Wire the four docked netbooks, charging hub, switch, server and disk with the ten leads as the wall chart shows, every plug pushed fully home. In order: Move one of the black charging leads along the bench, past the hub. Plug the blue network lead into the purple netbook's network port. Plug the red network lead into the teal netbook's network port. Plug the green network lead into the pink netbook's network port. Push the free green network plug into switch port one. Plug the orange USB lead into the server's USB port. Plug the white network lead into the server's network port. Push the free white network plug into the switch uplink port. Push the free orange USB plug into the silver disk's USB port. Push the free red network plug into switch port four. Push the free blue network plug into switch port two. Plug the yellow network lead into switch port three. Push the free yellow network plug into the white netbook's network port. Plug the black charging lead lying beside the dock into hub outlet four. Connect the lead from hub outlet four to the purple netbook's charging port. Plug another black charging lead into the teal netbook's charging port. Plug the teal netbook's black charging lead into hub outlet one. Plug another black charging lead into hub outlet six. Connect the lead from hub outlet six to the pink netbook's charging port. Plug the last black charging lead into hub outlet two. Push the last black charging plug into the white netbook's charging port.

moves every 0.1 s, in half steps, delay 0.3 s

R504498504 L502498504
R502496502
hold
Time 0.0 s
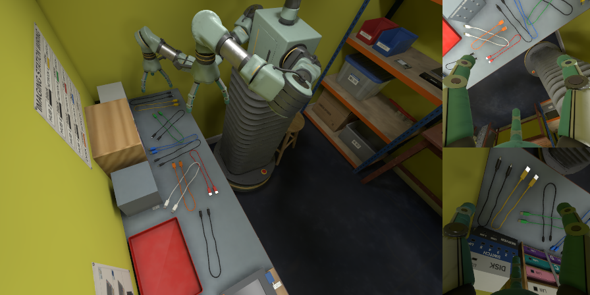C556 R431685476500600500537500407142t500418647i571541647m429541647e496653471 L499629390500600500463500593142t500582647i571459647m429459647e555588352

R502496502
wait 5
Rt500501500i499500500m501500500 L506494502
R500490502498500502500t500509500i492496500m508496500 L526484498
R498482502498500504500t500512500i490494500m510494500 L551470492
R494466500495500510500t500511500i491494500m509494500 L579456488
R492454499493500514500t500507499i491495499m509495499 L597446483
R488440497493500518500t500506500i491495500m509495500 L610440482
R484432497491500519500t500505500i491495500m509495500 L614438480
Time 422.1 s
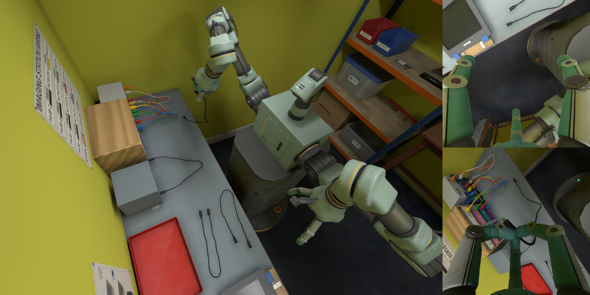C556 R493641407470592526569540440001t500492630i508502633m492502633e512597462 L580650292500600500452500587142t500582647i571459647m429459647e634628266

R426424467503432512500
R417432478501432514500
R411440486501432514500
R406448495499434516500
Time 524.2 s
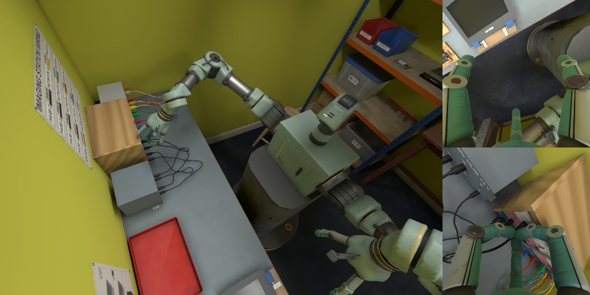C556 R438685379445580476429470564001t500490632i505503629m491505633e505639455 L595650261500600500452500588142t500582647i571459647m429459647e648628235

hold
R492496499t500508496i498499499m510495494
R500496504t500502498i503502501m504499497
Rt500495500i508505503m497502499
R504494504t500493500i509506503m495504500
R519476509t500493501i510506505m494504501
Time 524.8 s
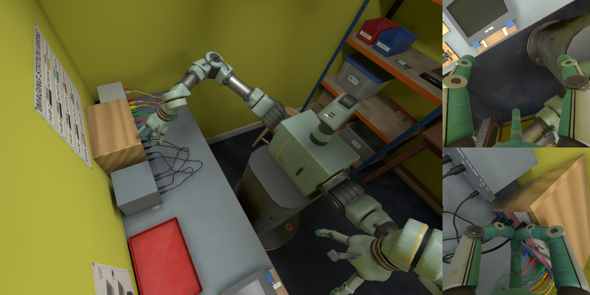C556 R438685379444580476429470564002t500490632i505503629m490505633e504639454 L595650262500600500452500588142t500582647i571459647m429459647e648628235

R537452519t500497501i511507506m496503501
R562432531t500499500i510506505m499501500
R583422542t500497500i506503501m497502500e545474545
R597422549t500489500i509505499m490506500
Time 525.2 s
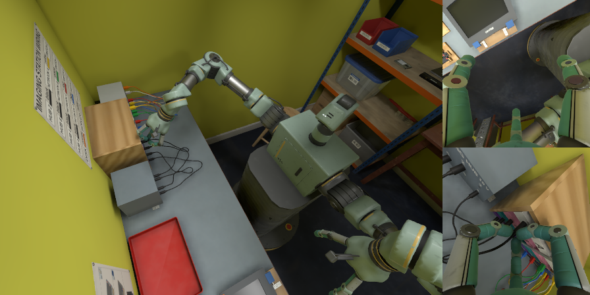C556 R438684379444579476429469564013t500483633i510506630m486508632e505640456 L594650261500600500452500588142t500582647i571459647m429459647e648628235

R603428551t500487501i508505499m489506500
R601440549e539508549
R595452545t500496500e531516542
R583462540t500499499e524518534
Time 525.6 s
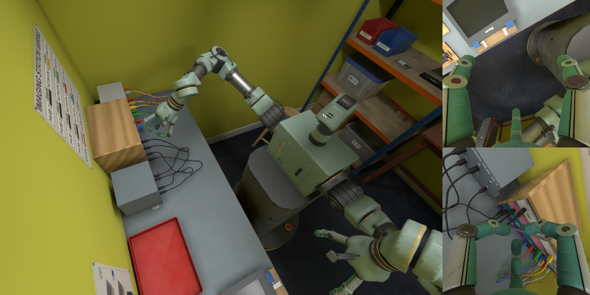C556 R450673385443579475430469564028t500478633i520512633m482511633e512636463 L594650261500600500452500588142t500582647i571459647m429459647e648628236

R570468533e518516525
R556474526e513512517
R543480521
R527486512
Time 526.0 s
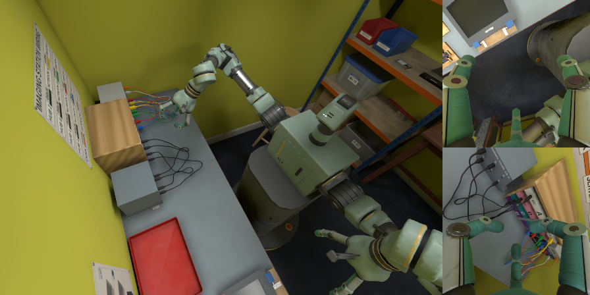C556 R465664392443579475429469564045t500469633i526516633m474515633e518638471 L594650261500600500452500588142t500582647i571459647m429459647e648628235

hold
R506496502
hold
hold
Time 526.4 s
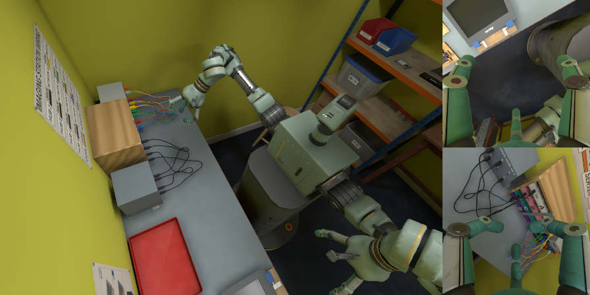C556 R473661396443579475430469564045t500469633i526516633m474515633e521640474 L594650261500600500452500588142t500582647i571459647m429459647e648628236

hold
hold
hold
hold
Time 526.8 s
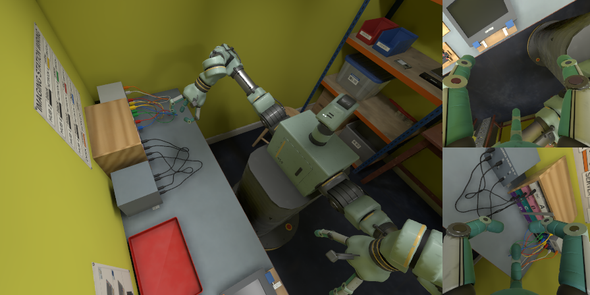C556 R473660396444579476429469564045t500469633i526516633m474515633e521640474 L594650261500600500452500588142t500582647i571459647m429459647e648628236

hold
hold
hold
hold
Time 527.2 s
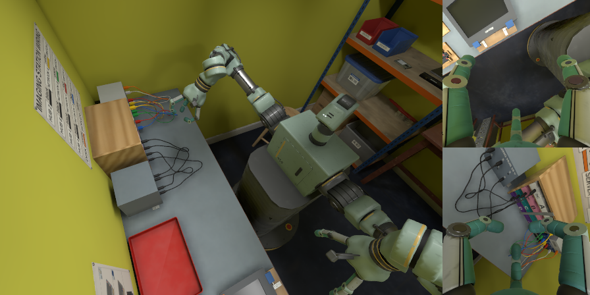C556 R473660396444579476429469564045t500469633i526516633m474515633e521640474 L594650261500600500452500588142t500582647i571459647m429459647e648628236

done
